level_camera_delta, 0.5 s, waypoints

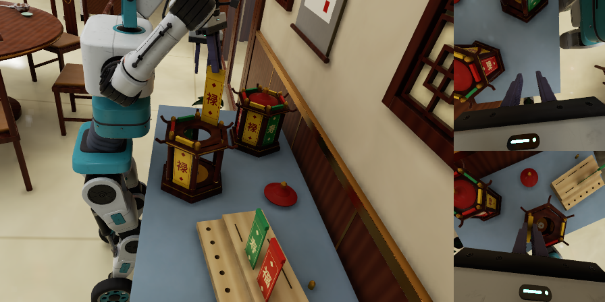R 25 397 1041, 25 96 -12, -44 0 -90, 11. L -29 507 1275, 0 100 0, -100 0 -9, 35. Base. Camera 834, 8 57 82, 99 -15 0

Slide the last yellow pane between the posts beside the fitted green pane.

R499636497501499499489 L500500500 B500500500
